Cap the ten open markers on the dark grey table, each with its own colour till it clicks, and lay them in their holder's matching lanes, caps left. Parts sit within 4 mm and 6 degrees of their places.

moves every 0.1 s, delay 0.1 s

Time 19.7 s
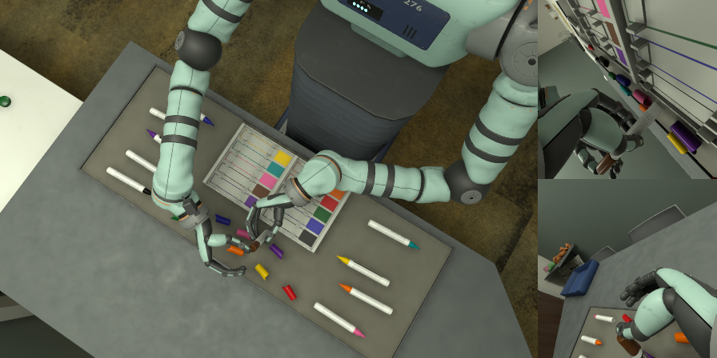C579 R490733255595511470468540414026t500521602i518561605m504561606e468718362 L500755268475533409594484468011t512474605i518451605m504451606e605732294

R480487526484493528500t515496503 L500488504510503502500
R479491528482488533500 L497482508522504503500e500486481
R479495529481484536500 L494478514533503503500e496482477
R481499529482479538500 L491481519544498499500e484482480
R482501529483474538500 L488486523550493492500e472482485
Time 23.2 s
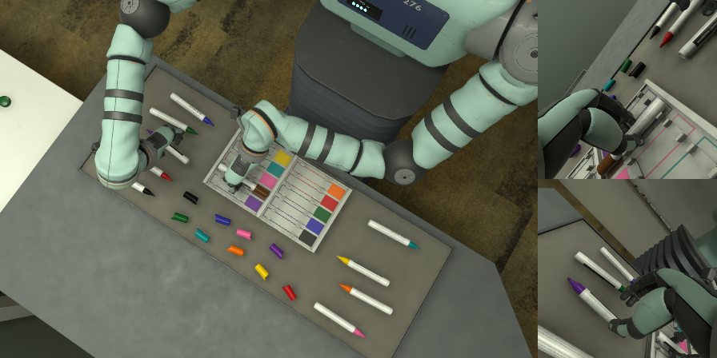C579 R446755319500600500563500578030t512518605i518561605m504561606e448696368 L487764302503600498558500581012t513475605i518451605m503451605e571724303

Lt500496499i500502499m500501499
Lt500501500i500499500m500499500
Lt500501500i500499500m500499500
Lt500502500i500498500m500498500
Lt500502500i500498500m500497500
Lt500504500i500496500m500496500
Lt500503500i500495500m500495500
Lt500500499
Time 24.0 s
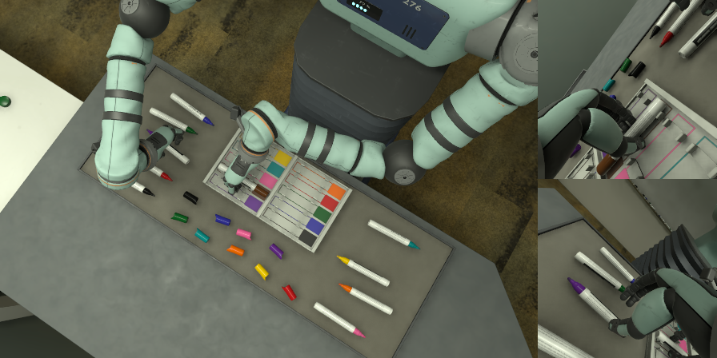C579 R446755319500600500563500578030t512518605i518561605m504561606e448696368 L487764302503600498558500581018t513478605i518448605m503448605e572724303

Lt500498500
Lt500498500
L501495501
R502498500 L502492501i499500500
L502487501e498497497
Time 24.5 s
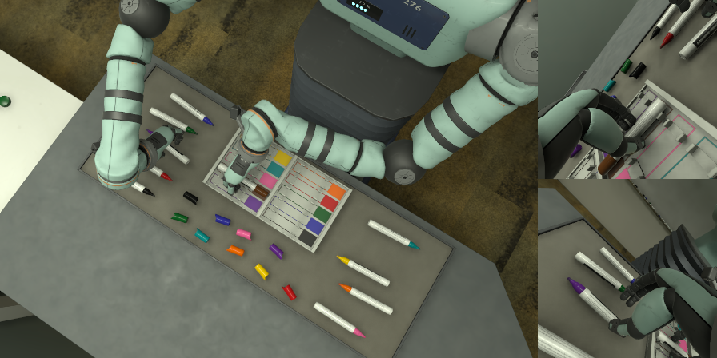C579 R446755319500600500563500578030t512518605i518561605m504561606e448696368 L487763302503600498558500581021t513478605i518444605m503444605e571724303

L503482500e497493491
R502498501 L507475492e501490483
L513471479500501500500e509492479
L522475462501503500500e522493472
L531485449501504501500e535495467
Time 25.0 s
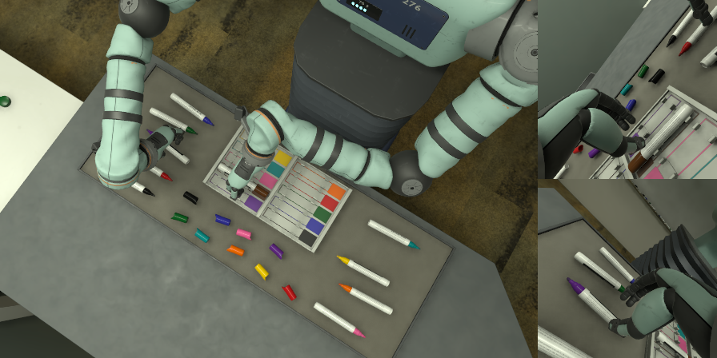C579 R447755320500600500563500578030t512518605i518561605m504561606e448696368 L490751296503600498559500580021t513478605i517444605m503444605e573721296

L535494443501504501500e542495469
L534501442501504501500
L530507448501505501500
L526511457501504501500
L518511472500503501500
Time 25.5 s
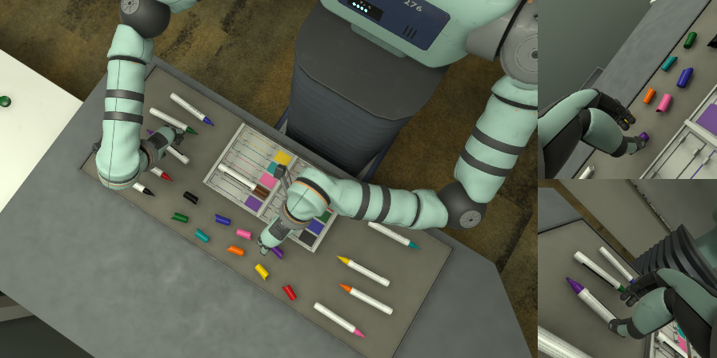C579 R447755319500600500563500578030t512518605i518561605m504561606e448696368 L507752266501600500566499575021t513478605i517444605m503444605e595718280

L509509485
L504505495
hold
L501499501
hold
R501499501t501501500i500499500m500499500 L500500501t500502500i500498500m500497500
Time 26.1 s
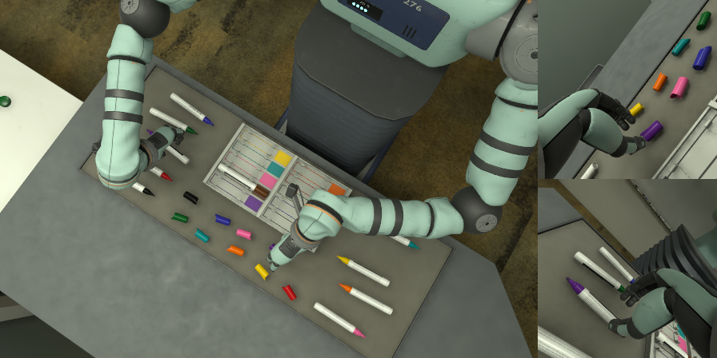C579 R447755319500600500563500578030t512518605i518561605m504561606e448696368 L511755260500600500568500574021t513478605i517444605m503444605e601717278

R498505504 L496505503t500503500i500496500m500496500
R496512508 L493511504
R496517508 L493516504
R498518505 L495518504
R500514503 L498514502500500501500
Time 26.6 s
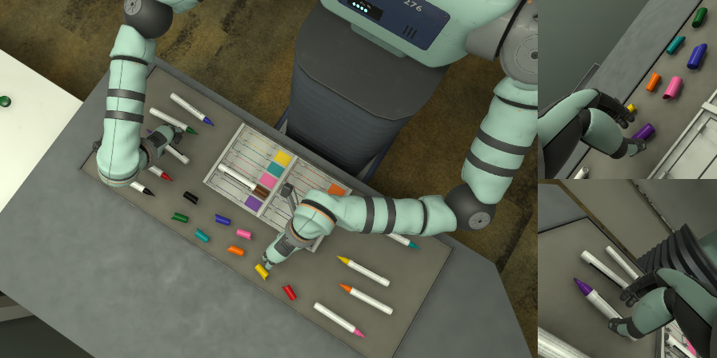C579 R445759321500600500563500578028t513519605i518560605m504560606e449699369 L508759261500600500567500574027t513480605i517441605m503441605e599718280

R501508501500499501500 L501508501
R502503501 L502503501
hold
hold
hold
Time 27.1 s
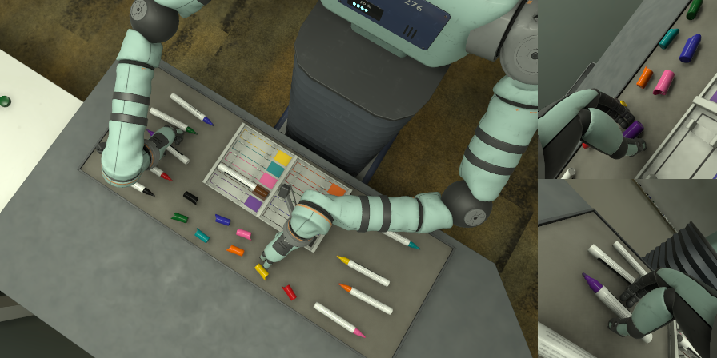C579 R445765322500600500562500578028t513519605i518559605m504559605e451702369 L507765262500600500567500574028t513480605i517440605m503440605e598720281

Rt500505500i500495500m500495500 Lt500493500i500505500m500505500
hold
Ri500495500m500495500 Li500505500
R501500500t500506500i500495500m500495500 Lt500494500i500506500m500505500
Ri500495500m500495500 Lt500494500i500505500m500505500
Rt499506500i500495500m500495500 Li500506500m500505500
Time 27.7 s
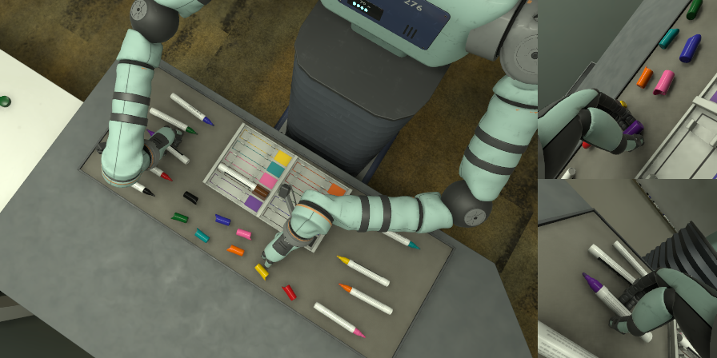C579 R445765322499600500562501578019t513522605i518553606m504553606e451702369 L507765262500600500567500574015t513474605i517447606m503446605e598720281

Rt499507499i500494500m500494500 Lt500497499i500502500m501500500
Rt499508499i500494500m500495500 Lt500492497i500504498m500501499
Rt500504499i500494500m500499500 Lt501487495i500507497m500502498
Rt500508498i500497499m500498499 Lt501485495i500508497m500504498
Rt501513496i499495497m500497498 Lt501487496
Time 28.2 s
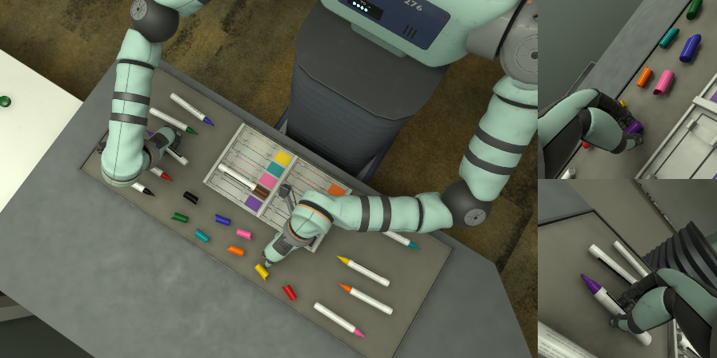C579 R445765322499600500563501578012t513523606i518548606m504548606e450702369 L508765262500600500567500574012t513472604i518448605m503447605e598720281

Rt501517495i499493496m500495497 Li499509497
R501498501 L500496500
R501494501 L500491500
R502487500499503499500i500492497 L500482501502500502500e501494494
R504479498498507499500 L500472501505499506500e504492492
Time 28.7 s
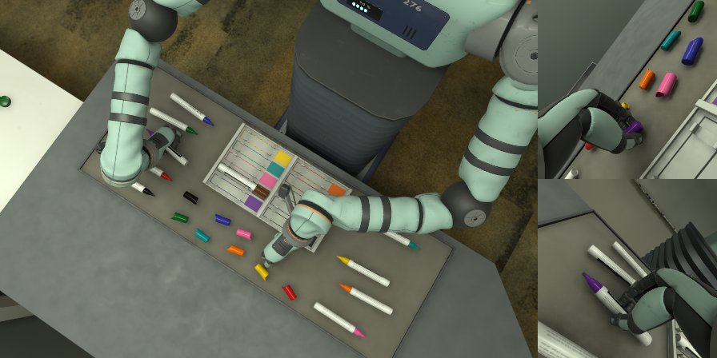C579 R445764322500600500563500578011t513525605i517548605m504548605e450702369 L507763262499600501567500574012t513472604i517448605m503447605e598720281

R507475496495516498500 L498466499511496513500e511495493
R509475493492529495500 L497465498520493523500e519500497
R511477490491537493500 L495466499527492529500e523504501
R513479488491539492500 L493467498531491531500
R515483486492540491500 L491469498533492532500
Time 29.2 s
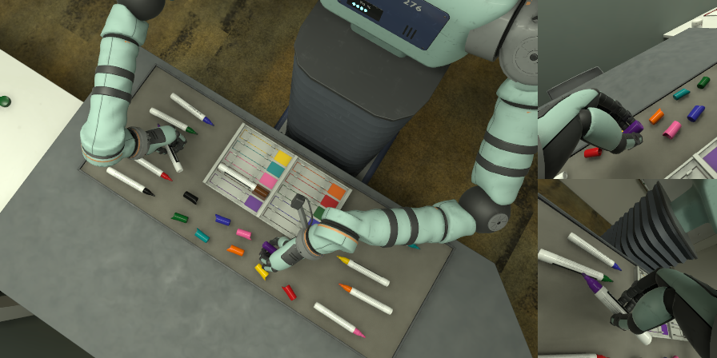C579 R449752317503599486592502540011t513525605i518548605m504548605e445698379 L503745262462587532559497580012t512472604i517448605m503447605e606718279

R516486484494539490500 L488471499534493531500
R517489482496539489500 L484474500535494530500
R518491481499539488500 L480477501536495530500
R518492480501538485500 L477483503534496529500e476519524
R518494480503537483500 L476491504531498526500e467520530
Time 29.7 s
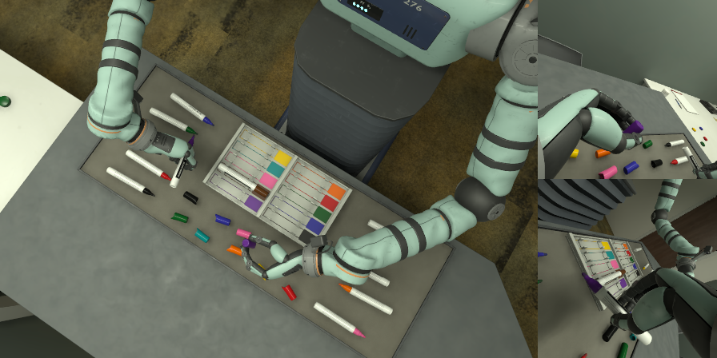C579 R457746308507597476596487475011t513525605i518548605m504548605e445705393 L495730263427528562557477579012t512472604i517448605m503447605e607724284

R518496480506537481500 L480499506524499519500
R517497480508538478500 L487504506513499511500
R518499479509537475500 L494503504505499505500
R518500479510536472500
R518502480510536469500 L501500501501500500500
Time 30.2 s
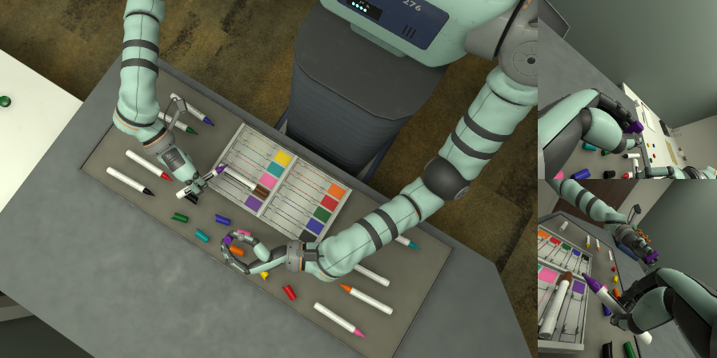C579 R468745296531592478539466415011t513525605i518548605m504548605e448710397 L485728265424483562564468570012t512472604i517448605m503447605e595731296

R517503481509535467500
R517504481509532463500
R517506481509530460500 L501498501
R517508481509527458500
R518509481509523457500
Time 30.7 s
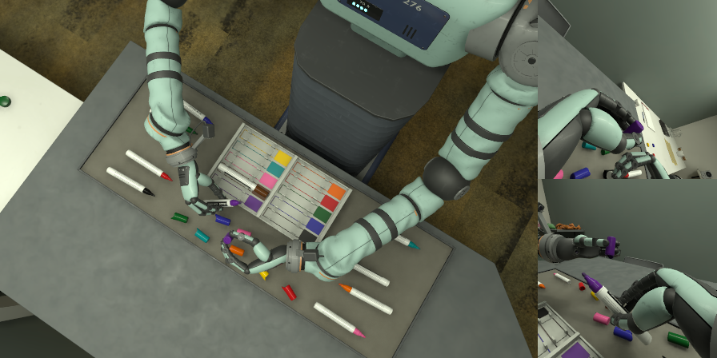C579 R477746285566566465469481407011t513525605i518548605m504548605e453717396 L485728265424482562564468569012t512472604i517448605m503447605e594731296

R517511483510518458500
R514512485510513461500
R511510488507508470500
R507506493503504483500 Lt502488496
R504503498500502493500
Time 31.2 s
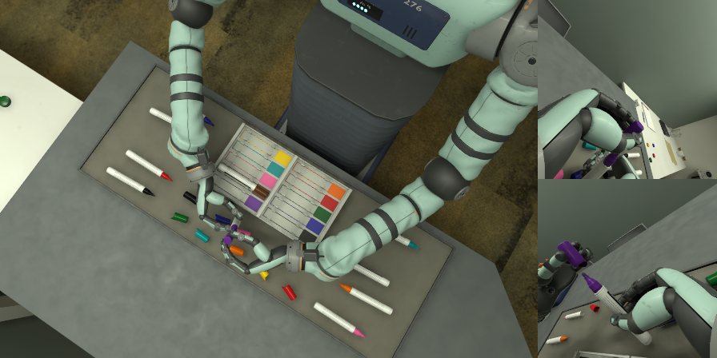C579 R485751276584516449446530421011t513525605i518548605m504548605e463727390 L485728265424482562564467569012t512472604i517448605m503447605e595731296

R502500500
hold
hold
R501503502 L502503503
R502506503 L503508505501500500500e503502502
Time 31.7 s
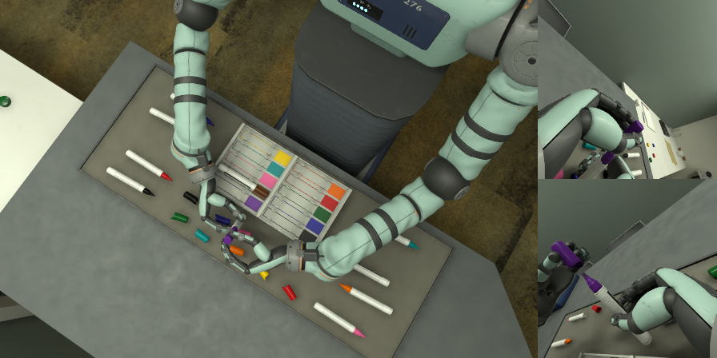C579 R486751275584511448447533422011t513525605i518548605m504548605e466728389 L485728265424482562564468569012t513472604i517448605m503447605e595731296

R502505503 L503512507e504502502
R502503503 L503514507501500501500e502503505
R501501502 L503514507
L503513506
L502511506
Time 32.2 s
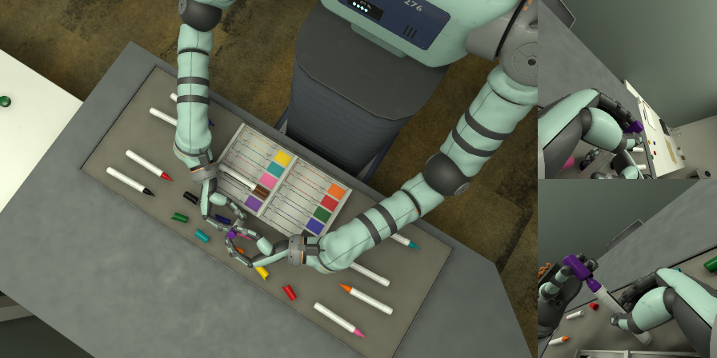C579 R486754276584511447447533422011t514525605i518548605m504548605e468730390 L486736268424481562564467569012t513472604i517448605m503447605e596733299

L501509505
R501500501 L501504503
L501500501
hold
hold
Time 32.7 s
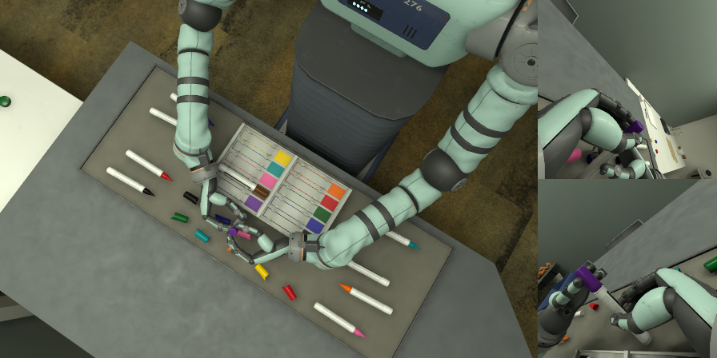C579 R486754276584511447447533422011t514525605i518548605m504548605e468730390 L487740270424481562564467569012t513472604i517448605m503447605e595734301

L501499501t501491498i500507498
Lt500497499i500502499m500501499
L501500501t500501500i500499500m500499500
L501499501500500499500t500501500i500498500m500498500
L500493499499502494500t500502500i500498500m500498500
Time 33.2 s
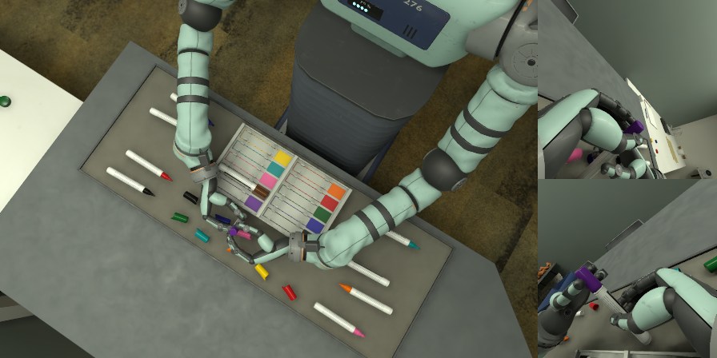C579 R486754276584511447447533422011t514525605i518548605m504548605e468730389 L487740270424481562564467569013t513473605i517447605m503447605e595734301

L499487496497504490500t500502500i500498500m500497500
L499484494496505488500t500506500i500495500m500495500
L497485493497506487500t500507500i500494500m500494500
L494491490498504490500m500496500
L492498489498502494500
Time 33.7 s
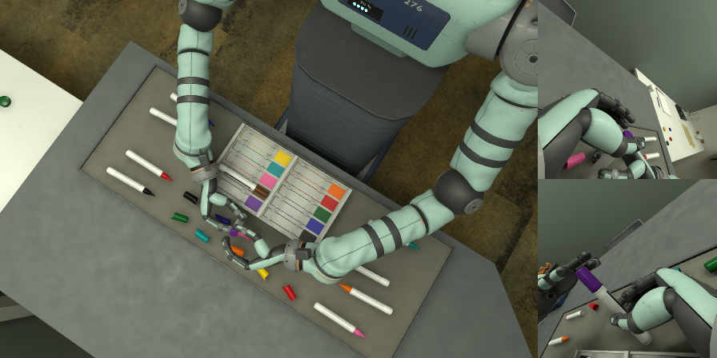C579 R486754276584511447447533422011t514525605i518548605m504548605e468730389 L486735268427497568563459566024t513478605i517442605m503441605e598726288

Rt499515496i499491497 L493502493499501497500
L496505497t500501500
L499506500
L501506503
L501509504
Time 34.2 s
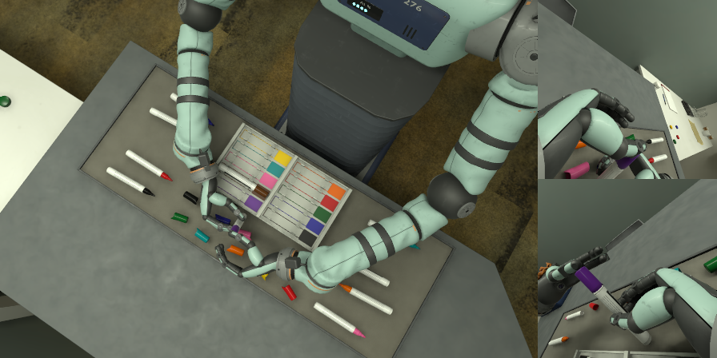C579 R486754276584511447447533422010t514525605i518548606m504548605e468730390 L483738264428502569562456565030t513482605i517440605m503440605e593723286

L501512504
L501510504
L501508504t491499499
Lt490498499
Lt486497499
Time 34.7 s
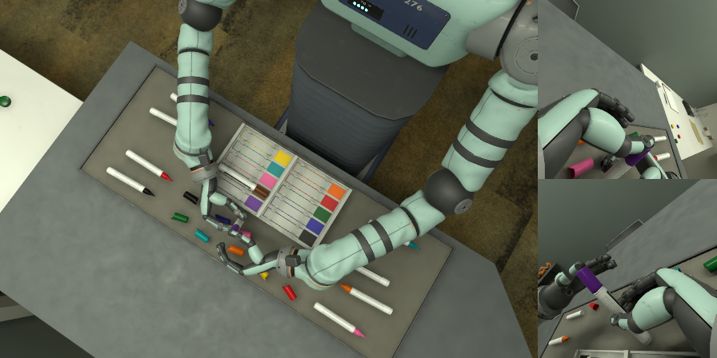C579 R486754276584511447447533422010t513525605i518548606m504548605e468730390 L483741265428502569561455565032t524485604i517440605m503440605e592724288

Lt485496499
Lt483495499
Lt481495499
Lt479494499
L501500501t478493499
L499488496t476493498
L500475491498501500500t476492497
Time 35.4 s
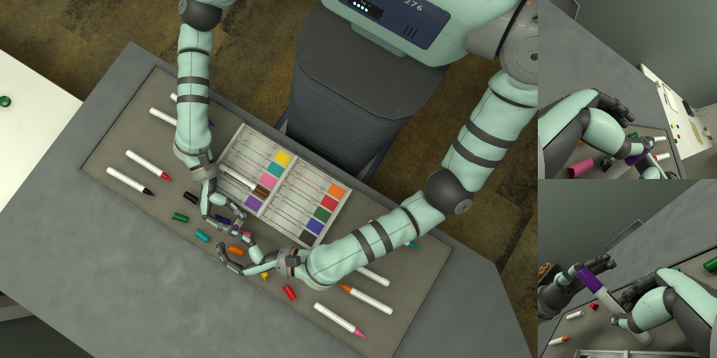C579 R486754276584511447447533422010t514525605i518548606m504548605e468730389 L483741265428501569561455565033t522485605i517440605m503440605e592724287

L512473487497502500500t481493496
R501499502501500500500 L527476485496504499500t496498499
R502496502502500499500 L543484482491507496500t510503502
R501492503503499500500 L555491478485510494500t514504503
R500484505507499505500 L559499477481511492500t512504502
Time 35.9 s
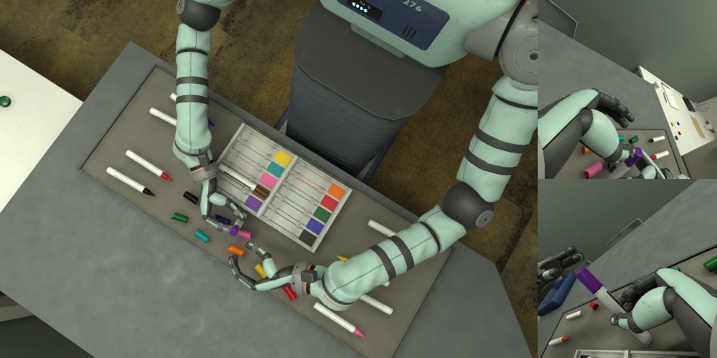C579 R486754276584511448447535423010t513525605i518548606m504549605e467729390 L493730257432510573564458565026t501478602i517440605m503440605e601719279

R499478510510499511500e462465502 L559505478478510491500
R499480517513496522500e470468504 L558509480476509490500
R498485522515494532500 L558511482474507488500
R497492524514493539500 L558514483472502484500
R498499523513491541500 L557516484470499481500
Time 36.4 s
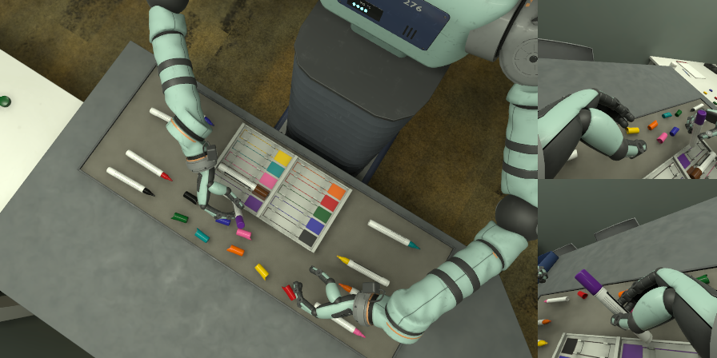C579 R485747283577547457440532427011t512525605i518548606m504549605e452715392 L525735245450552569568474569030t513482604i517440605m503440605e623711274

R499505521511490543500 L556519486468496477500
R500510518510489545500 L552522487468494474500
R501513514510489544500 L544524489469494472500e521495507
R503514510509491541500 L535524492472494473500
R503510505507494531500 L522519495480494481500
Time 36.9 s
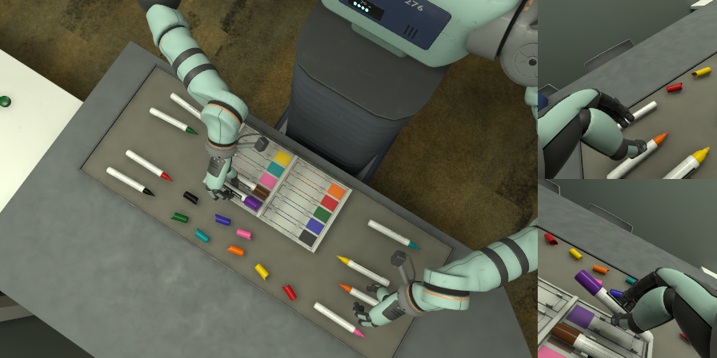C579 R483752294521596481441497419010t512525605i518548606m504549605e450711386 L555749235481596521555493584030t513482604i517440605m503440605e644704277

R502506502504496519500 L510513498488496489500
R501503501502498509500 L504507500495498494500
L501501502
hold
hold
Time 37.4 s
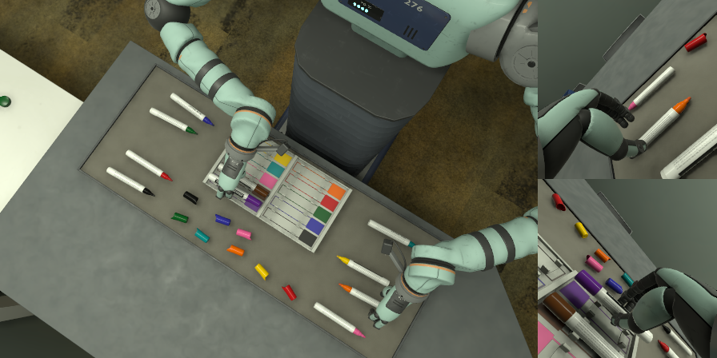C579 R483756295490599488449485415010t512525605i518548606m504549605e453714380 L562755232500600500548500588030t513482604i517440605m503440605e644707279

hold
hold
R500499502
R500500502t502514496i499490496 L499499501
hold
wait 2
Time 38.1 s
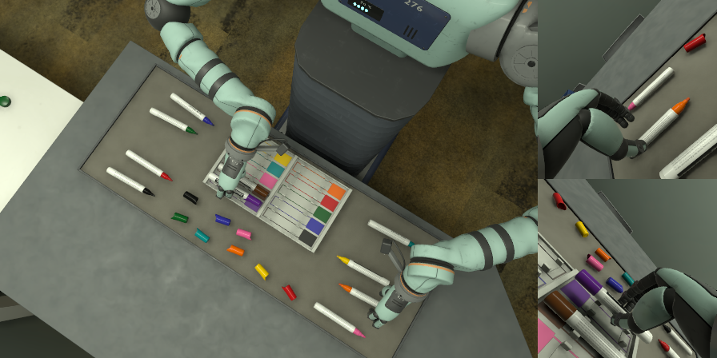C579 R483756295490599488449485415010t513525605i518548605m504549605e454714380 L562755233500600500548500587030t513482604i517440605m503440605e643707279

R500503501499501499500
R500509501499502498500e502502500
R500512501499503498500e503503500
R500512501499503498500
R500509501499502499500
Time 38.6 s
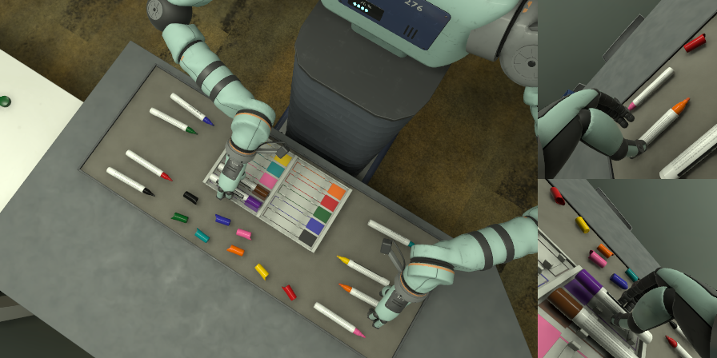C579 R483761295493599488446486417010t513525605i518548605m504549605e454715381 L562755233500600500548500587030t513482604i517440605m503440605e643707279

R500504501
R500501501
hold
hold
Rt501507498i499495498m500498499
Rt500499500i500499500m500499500
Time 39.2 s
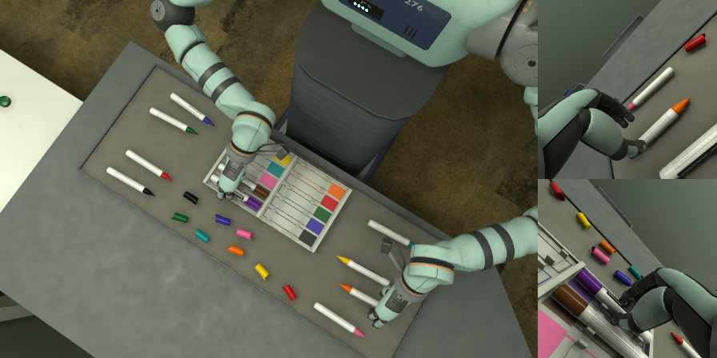C579 R483763295493599487445485418010t513525605i518548605m504549605e455716381 L562755233500600500548500587030t513482604i517440605m503440605e643707279

R500499501i500501500m500501500
Rt500498500i500501500m500502500
Rt500498500i500502500m500502500
Rt500497500i500503500m500503500
Rt500496500i500506500m500504500
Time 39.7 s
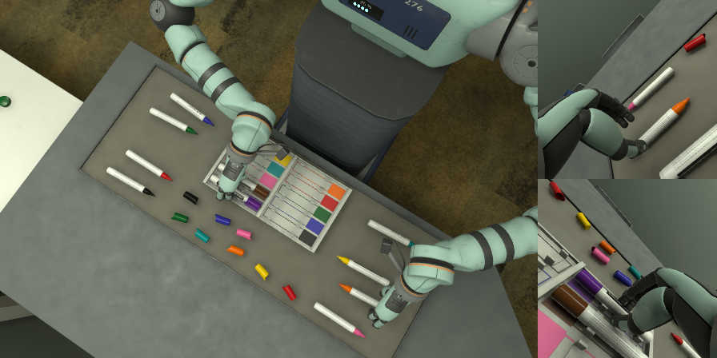C579 R483763295493599487445485418014t512524605i518550606m504551606e455716381 L562755233500600500548500587030t513482604i517440605m503440605e643707279

Ri500504500
Rt500497500
hold
R501498501t500498500 L500498502
R501495502
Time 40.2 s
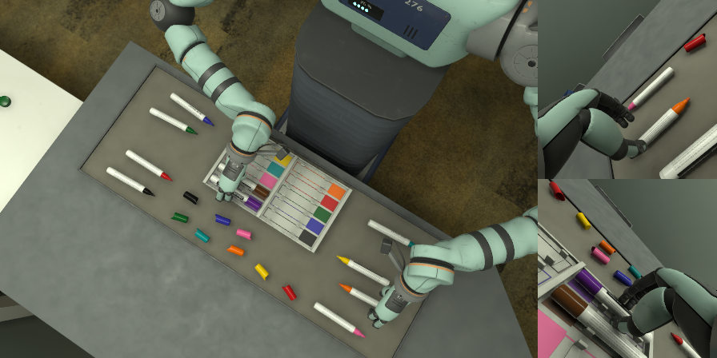C579 R483763295493599487445485418020t512522605i518555606m504555606e455716381 L562755233500600500548500587030t513482604i517440605m503440605e643707279

R501490503t501499500
R501485503
R501478497500499500500t500502500
R500470487501498500500e496487483 L500498501
R500472469503496499500t500502500e499482468 L500498501
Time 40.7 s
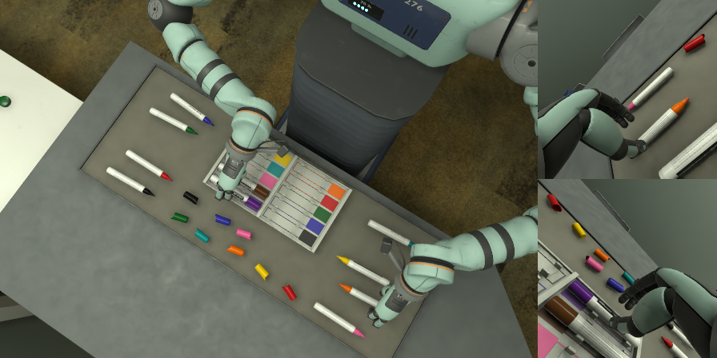C579 R483755294493599487445485417021t513522605i518555606m504555606e455715381 L562755233500600500548500587030t513482604i517440605m503440605e644707279

R501483448506493498500e507480454
R501495440507491497500t500501500e515480450
R501505445507490497500
R501510459505491497500
R500511478502495498500
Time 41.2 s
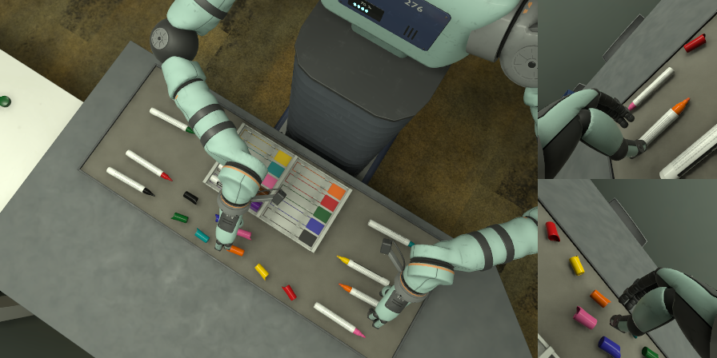C579 R483752267499600499458499409019t513523605i518555606m504555606e459705358 L562755233500600500548500587030t513482604i517440605m503440605e643707279

R499508492500498499500
R499504499
hold
hold
hold
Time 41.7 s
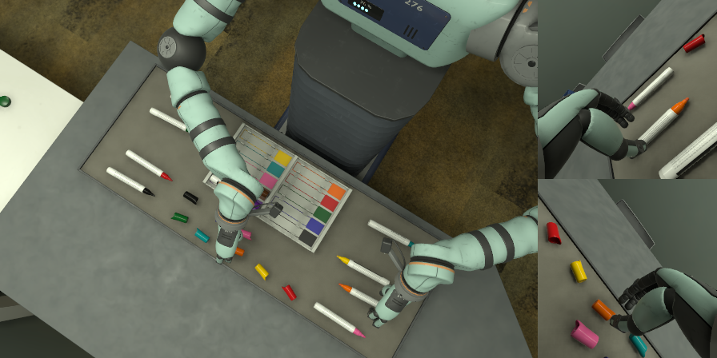C579 R483755263500600500461500408019t513523605i518555606m504555606e463704353 L562755233500600500548500587030t513482604i517440605m503440605e644707279

R504505498t500496500i500505500m500505500 L495505502t500499500i500501500m500501500
R507512495 L491512504500499500500
R506517495t500496500 L491517504
R504518497 L494518503
R502513500 L497514502
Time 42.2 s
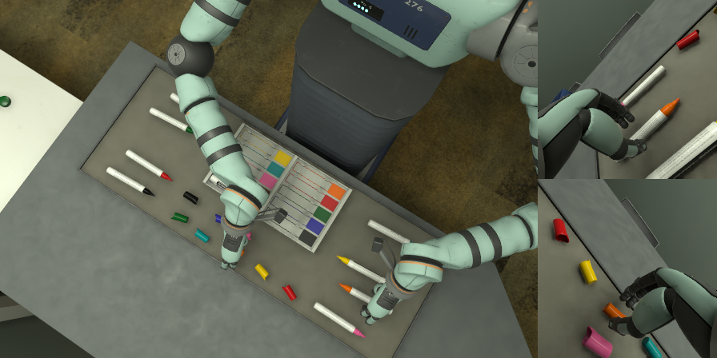C579 R486762260500600500461500408027t513520605i518560606m504560606e467706351 L559762234500600500548500588029t513481604i517440605m503440605e640711280

R501508501 L499508502
R500503502
hold
hold
Ri500499499
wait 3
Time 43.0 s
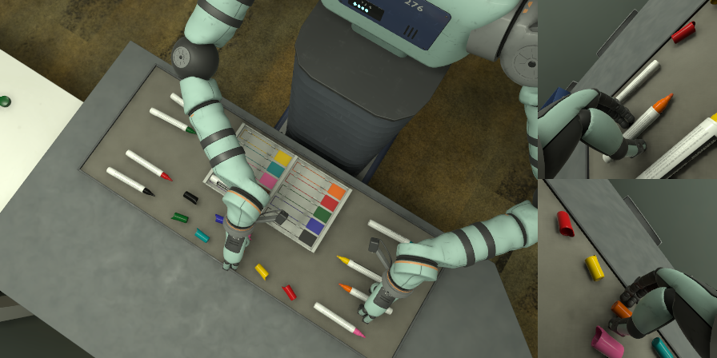C579 R486765260500600500461500408028t513519605i518559605m504560605e469708351 L558765234500600500548500588028t513481604i517440605m503440605e639713281

hold
L499498501
hold
Rm500500499
hold
Rt500505500i500496501m500495500 Lt500495500i500505500m500504500
Rm500496500
Rt500505500i500496500m500496500 Lt500495500i500505500m500504500
Rt500505500i500493499m500495500 Lt500496500i501505500m500504500
Rt500504500i500493499 Lt500496500i501505500m500504500
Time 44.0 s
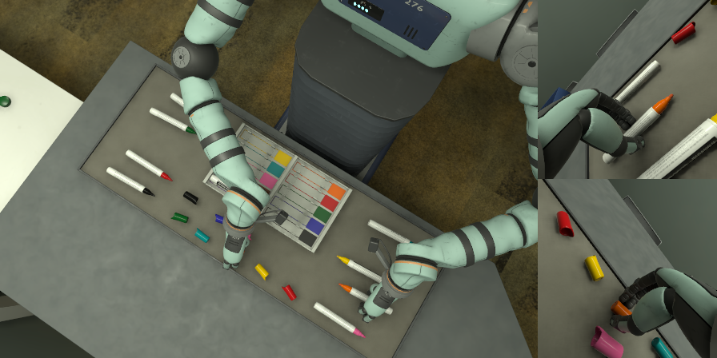C579 R486765260500600500461500408020t513524605i518557606m504556605e469708351 L558765234500600500548500588019t513476605i517446605m503444605e639713281

Rt500505500m500496500 Lt500496500i500506500m500504500
Rt500505500i500496500m500495500 Lt500496500i500506500m500504500
Rt500500499i500501500m500497500 Lt499500500i500501500m500504501
Rt500506498i500497499m500499499 Lt500498499i500503499m501500500
Rt501511496i500495498m500498498 Lt500493498i499506498m500501499
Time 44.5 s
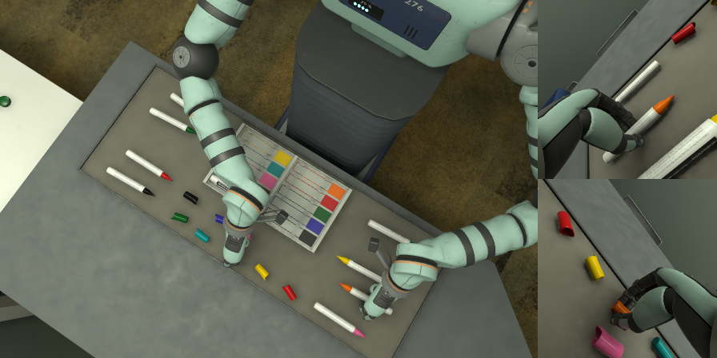C579 R486765260500600500461500408014t513525605i518552605m504551606e469708351 L558765234500600500548500588013t513475605i518450606m503449606e639713281

Rt501515495i499492497 Lt501487496i499508497m500502498
Rt501513496m500497499 Lt501485496i499510497m500503498
R500496501 L500493502
R500492501 L499484502t502487496
R499485502498500498500 L491472506501499502500m500504499
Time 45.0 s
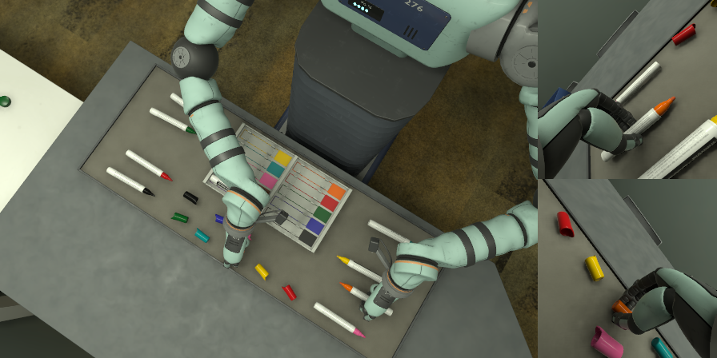C579 R486764260500600500461500408012t513527604i517551605m503552605e469708351 L558763234500600500548500588011t512473605i518450606m504449605e639713281

R499476502496501493500 L479460513504498506500
R498471503493504484500e482494513 L466460520511497515500
R496470505488507472500 L456469525519495526500
R496470505485508462500 L450481528525494533500
R496469505485509458500 L447491530528493536500
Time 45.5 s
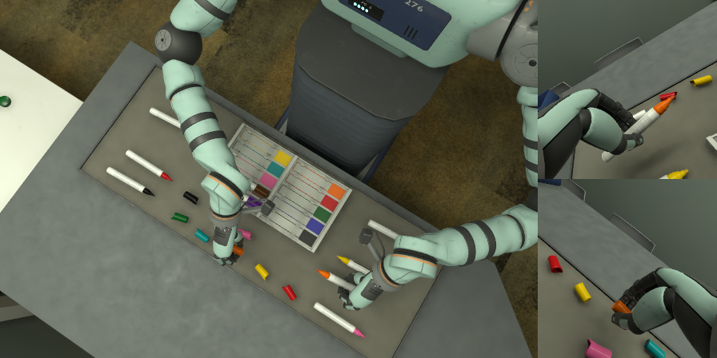C579 R486751261531594485454501411011t513527604i517551605m503552605e461707358 L541746244470593520543494590011t513473604i518450606m503449605e635712279

R496470505486508457500 L446500530530493537500
R498472505486507456500 L445507530531494537500
R500472504487506455500 L448512528530496534500
R501473503488505454500 L454516525527497531500
R504477501489503456500 L465516518521497524500
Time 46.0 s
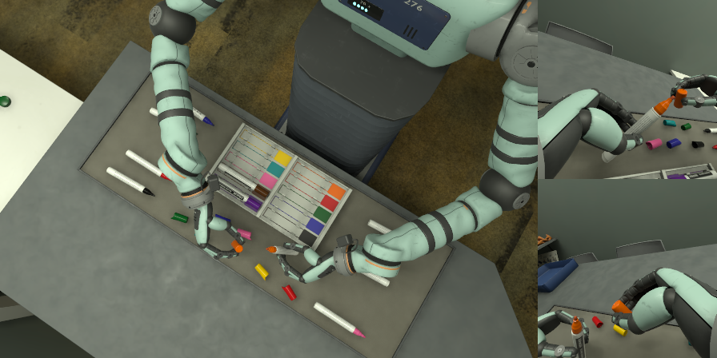C579 R487734262584537459450520415011t513527604i517551605m503552605e457713373 L510747261423534554546471584011t513473604i518450606m503449605e622728290

R509484498490502461500 L478513511511497513500
R511492497492501470500 L489508506504498505500
R510499497496500483500t500511497m500496498 L497503502
R507502498498500493500 L500500501
R503501500499501497500 L500499501500500500500
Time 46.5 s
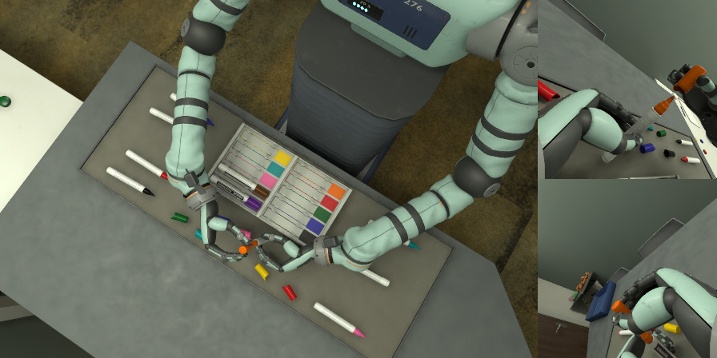C579 R491727261589485456463532413011t513527604i517551605m503552605e470726374 L501751265417511555549466580011t513473604i518450606m503449605e611734298

R501500501
hold
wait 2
R501498501
L502499500
R501498501
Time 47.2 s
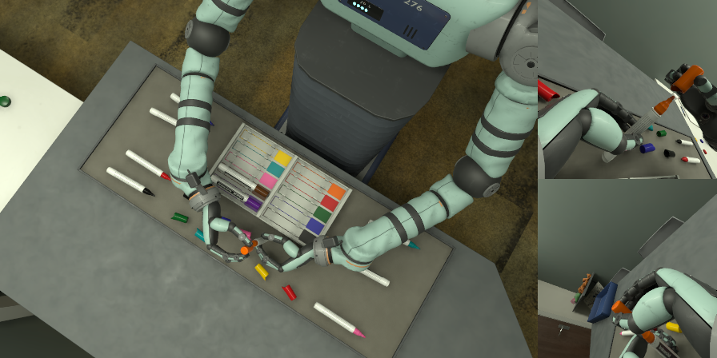C579 R492728260588482456463532413011t512527604i517551605m503551605e472728373 L500751265417511555549466580011t513473604i518450606m503449605e611734298

hold
hold
R501502503497500500500 L501501502
R502506505495501500500 L502504502
R504509505 L503504502
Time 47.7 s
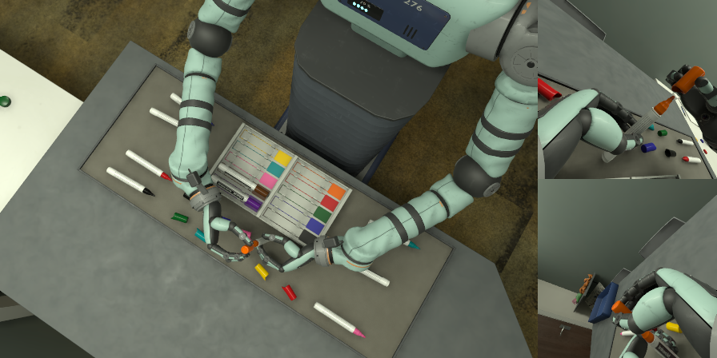C579 R492728261588482456463531412011t512527604i517551605m503551605e473728373 L501752265417511555549466580011t513473604i518450606m503449605e611734298

R505513505 L502502502
R505514504 L501501502
R505514504
R504512504
R504508503
